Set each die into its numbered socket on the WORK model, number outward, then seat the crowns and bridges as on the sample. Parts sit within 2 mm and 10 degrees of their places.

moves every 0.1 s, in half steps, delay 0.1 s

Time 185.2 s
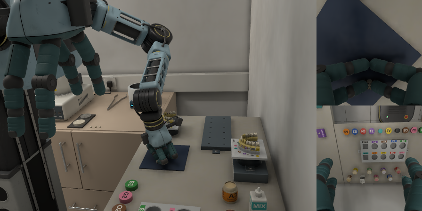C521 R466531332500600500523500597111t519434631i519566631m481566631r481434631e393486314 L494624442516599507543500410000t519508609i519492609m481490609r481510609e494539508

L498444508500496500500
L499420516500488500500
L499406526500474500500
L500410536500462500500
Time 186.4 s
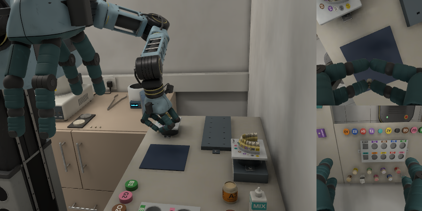C521 R466531332500600500523500597111t519434631i519566631m481566631r481434631e393486314 L494604456510599514583499445000t519508609i519492608m481491609r481510609e492530523

L496500544500446500500
L496500544500448500500
L496500542500448500500
L496500542500448500500
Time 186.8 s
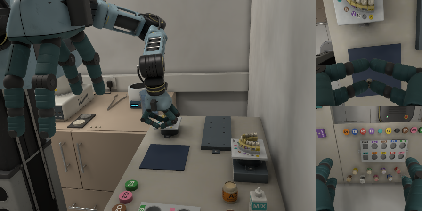C521 R466531332500600500523500597111t519434631i519566631m481566631r481434631e393486314 L494604464505599516597499475000t519508609i519492608m481491609r481509609e488530530

L496500542500446502500
L498498542500446500500
L496500540500446500500
L496500538500446500500
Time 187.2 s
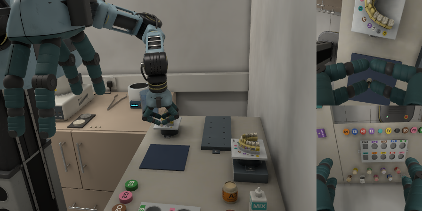C521 R466531332500600500523500597111t519434631i519566631m481566631r481434631e393486314 L494604470500599517600499504000t519508609i519492608m481491609r481509609e484529535

L496500538500446500500
L496500538500446500500
L496500538500448500500
L496500536500448500500
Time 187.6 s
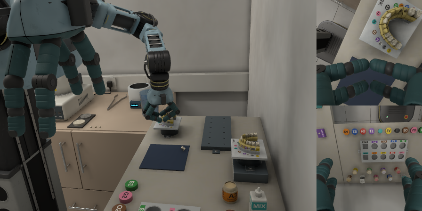C521 R466531332500600500523500597111t519434631i519566631m481566631r481434631e393486314 L493604476495599516595499533000t519508609i519492608m481491608r481509609e480528540

L498500536500448500500
L498498536500446500500
L498498536500446500500
L498498534500446500500
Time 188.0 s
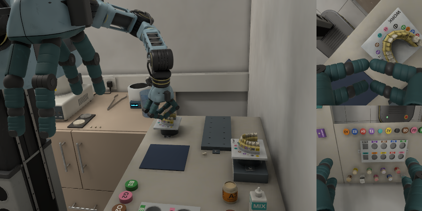C521 R466531333500600500523500597111t519434631i519566631m481566631r481434631e393486314 L493604481491599514583500555000t519508609i519492608m481491608r481509609e477527543

L500500534500446500500
L498500534500446502500
L500500532500446500500
L500500532500448500500
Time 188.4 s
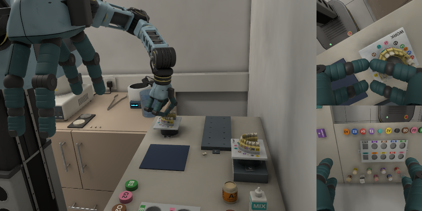C521 R466531333500600500523500597111t519434631i519566631m481566631r481434631e393486314 L493604486487599511564500577000t519508609i519492608m481491608r481509609e473524547

L502500532500448500500
L502500532500448500500
L504498532500446500500
L504498532500446500500
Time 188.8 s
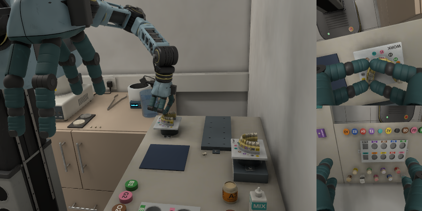C521 R466531333500600500523500597111t519434631i519566631m481566631r481434631e393486314 L493604491485599507539500592000t519508609i519492608m481491608r481509609e469522551

L502500532500446500500
L504500530500446500500
L504500530500446500500
L505500524500448500500
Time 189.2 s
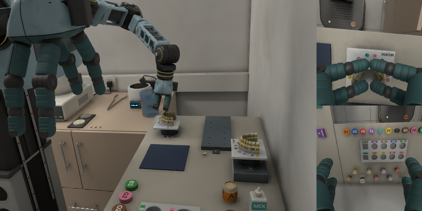C521 R466531333500600500523500597111t519434631i519566631m481566631r481434631e393486314 L494604496483599501507500600000t519508609i519492608m481491608r481509609e464518554

L503502520500450500500
L503508512500458500500
L500516506500470500500
L500520502500482500500
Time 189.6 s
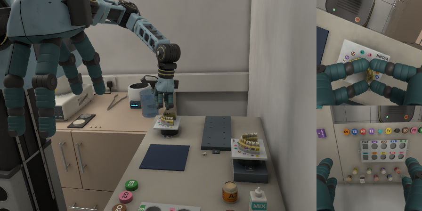C521 R466531333500600500523500597111t519434631i519566631m481566631r481434631e393486314 L495604499483599497481500598000t519508609i519492608m481491608r481509609e462517555

L498518500
L498514500
hold
hold
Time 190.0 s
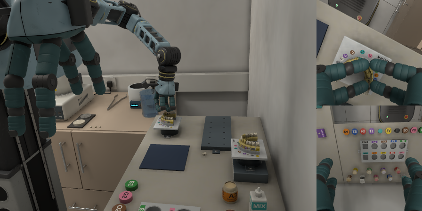C521 R466531333500600500523500597111t519434631i519566631m481566631r481434631e393486314 L495607499483599496475500597000t519508609i519492608m481491608r481509609e463518555

hold
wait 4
L498498498
hold
hold
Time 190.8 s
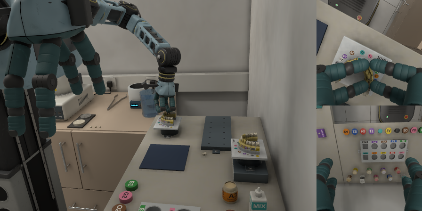C521 R466531333500600500523500597111t519434631i519566631m481566631r481434631e393486314 L495607499483599496475500597000t519508609i519492608m481491608r481509609e463518555

L498500500
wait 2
L498494500i500499500
L498490500t500504500i500495500m500496500r500504500
L500482500500502500500t500509501i500491501m500492501r500508501
L500478498500506500500t500509501i500491501m500491501r500508501
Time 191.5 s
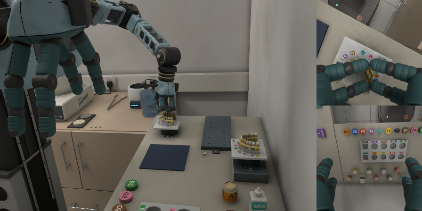C521 R466531333500600500523500597111t519434631i519566631m481566631r481434631e393486314 L495607499484599496475500597004t519510609i519490609m481490609r481511609e463517555

L502482494500518500500
L504488492500530498500t500503500i500497500m500497500r500503500
L507494490500540498500
L509496489500548498500e521506489
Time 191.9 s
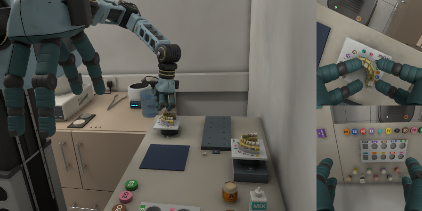C521 R466531333500600500523500597111t519434631i519566631m481566631r481434631e393486314 L495604498483599497483500599018t519517610i519483609m481483609r481517610e463517555

L509498489500550498500
L509500489500552498500
L509500489500554498500
L509500489500554498500
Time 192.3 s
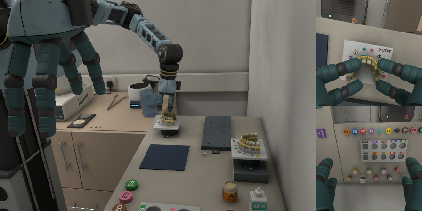C521 R466531333500600500523500597111t519434631i519566631m481566631r481434631e393486314 L497604496484599501509500600019t519518609i519482609m481482609r481518609e466518553

L510500491500554498500
L511500489500554498500
L511500489500552498500
L513498489500552498500
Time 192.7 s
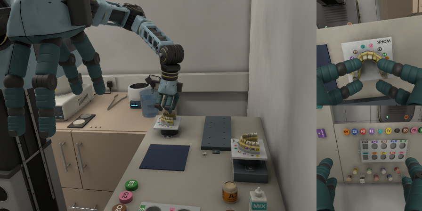C521 R466531333500600500523500597111t519434631i519566631m481566631r481434631e393486314 L499604495486599506538500593019t519518609i519482609m481482609r481518609e469520551

L513498489500552498500
L513500489500554498500
L513500487498554498500
L515500487498554498500
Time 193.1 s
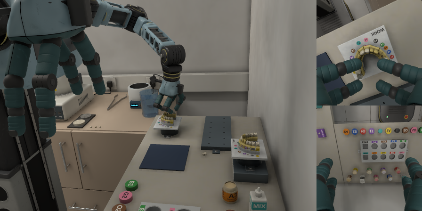C521 R466531333500600500523500597111t519434631i519566631m481566631r481434631e393486314 L502604493489599509565500576019t519518609i519482609m481482609r481518609e472522549

L515500485498554498500
L515500485498554498500
L515498487500552498500
L517498485500552498500
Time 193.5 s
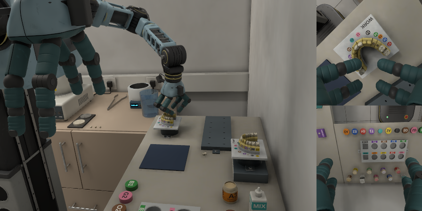C521 R466531333500600500523500597111t519434631i519566631m481566631r481434631e393486314 L504604490493599511585500553019t519518609i519482609m481482609r481518609e474523547

L517498485498552498500e517500487
L517500485498554498500e517498487
L517500483498554500500
L517500483498554500500
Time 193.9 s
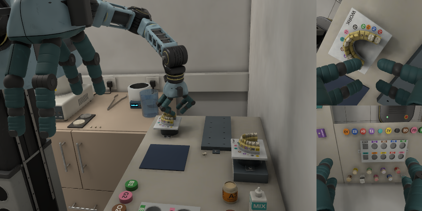C521 R466531333500600500523500597111t519434631i519566631m481566631r481434631e393486314 L507604488497599512595500531019t519518609i519482609m481482609r481518609e476523546

L517500483498554500500
L517500481498554498500
L517498481498552498500
L517498481498552498500
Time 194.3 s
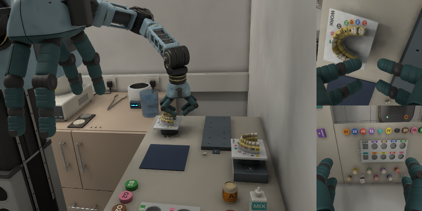C521 R466531333500600500523500597111t519434631i519566631m481566631r481434631e393486314 L511604485500599511600500498019t519518609i519482609m481482609r481518609e479524543

L517498479498552500500
L517500479498554500500
L517500479498554500500
L517500479498554500500
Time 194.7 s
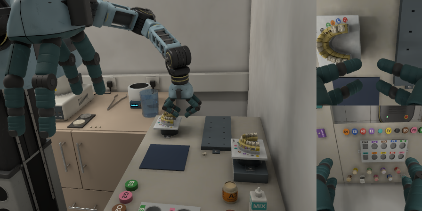C521 R466531333500600500523500597111t519434631i519566631m481566631r481434631e393486314 L514604482503599510595500469019t519518609i519482609m481482609r481518609e481524541

L517500477498554500500
L517500477498552500500
L515500475498552500500
L515498475500552500500
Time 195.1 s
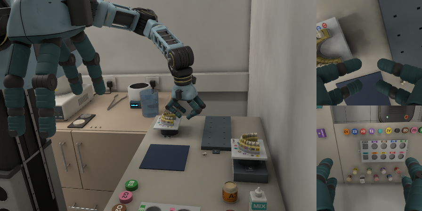C521 R466531333500600500523500597111t519434631i519566631m481566631r481434631e393486314 L517604478505600507582500443019t519518609i519482609m481482609r481518609e483525539

L515498475500554500500
L515498475498554500500
L515500475498554500500e517494483
L513500473498554500500
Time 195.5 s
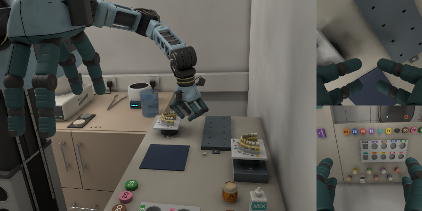C521 R466531333500600500523500597111t519434631i519566631m481566631r481434631e393486314 L519604474507600506565500424019t519518609i519482609m481482609r481518609e484525537

L513500473498554500500
L513498473500552502500
L513498473500552502500
L513498473500552502500
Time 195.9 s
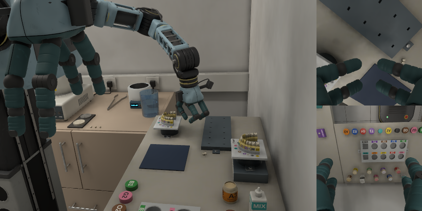C521 R466531333500600500523500597111t519434631i519566631m481566631r481434631e393486314 L521604469507600503537500407019t519518609i519482609m481482609r481518609e488525533

L511500473498554500500
L509500473498554500500
L509500473498554500500
L507500474500554502500
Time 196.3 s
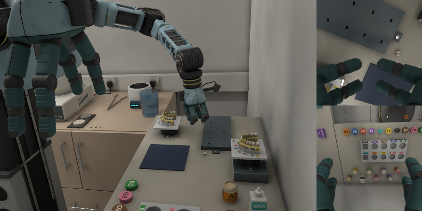C521 R466531332500600500523500597111t519434631i519566631m481566631r481434631e393486314 L523604465507600501512500401019t519518609i519482609m481482609r481518609e489525531

L509498473500552502500
L508498471500552502500
L506498472500552500500
L504500472500554500500
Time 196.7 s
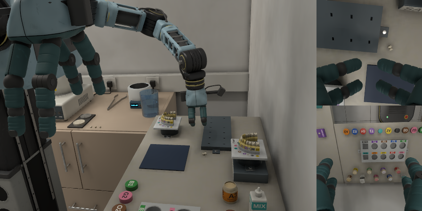C521 R466531332500600500523500597111t519434631i519566631m481566631r481434631e393486314 L525604460505600499480500402019t519518609i519482609m481482609r481518609e492525526

L505500474500554500500
L505500474500554502500
L505498474500552502500
L505498476500550502500
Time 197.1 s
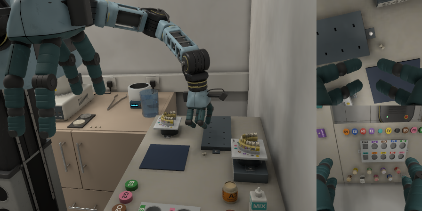C521 R466531332500600500523500597111t519434631i519566631m481566631r481434631e393486314 L526605456504600498452500412019t519518609i519482609m481482609r481518609e494525523

L503498484500536500500
L502500492500522500500
L498500498
hold
